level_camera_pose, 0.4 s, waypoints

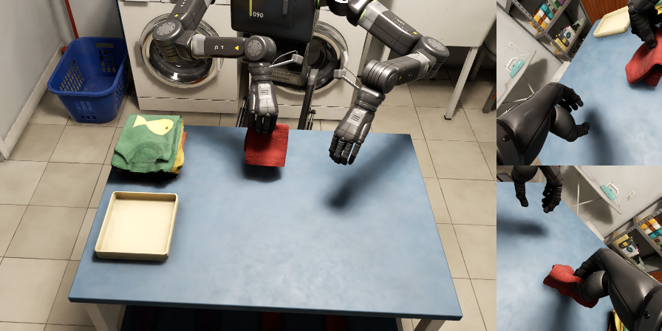R 70 881 975, 0 100 0, 12 0 -99, 4, tips 15 32 125, 21 52 126, 3 50 126, -13 47 122, -27 48 109. L 266 881 885, -1 100 0, 61 0 80, 35, tips 15 -22 124, 21 -72 125, 4 -72 125, -13 -73 121, -27 -75 109. Base. Camera 1034, 1 73 69, 100 -2 0
R518720494500600500512500401004t500500500i500500500m500500500r500500500l500500500 L566720471499600500561500580035t500500500i500500500m500500500r500500500l500500500 B500500500

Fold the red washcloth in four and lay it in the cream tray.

R518720489500600500513500401000t507548473i497471484m503484491r501500500l500501500 L566720471500600500560500580035t500499500
